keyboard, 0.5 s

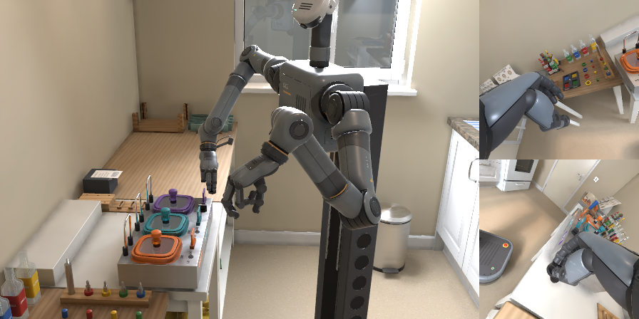R -100 806 1777, 0 100 -4, 1 -4 -100, 5, tips 16 36 123, 25 58 125, 6 58 124, -13 41 59. L 17 527 1039, 0 100 1, 94 0 34, 36, tips 17 -20 124, 26 -73 124, 6 -73 124, -13 -40 67. Base. Camera 1767, 0 36 93, 100 -1 0

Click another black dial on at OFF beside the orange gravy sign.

R> a6 r79 s85 x5 ring 0 2 -3
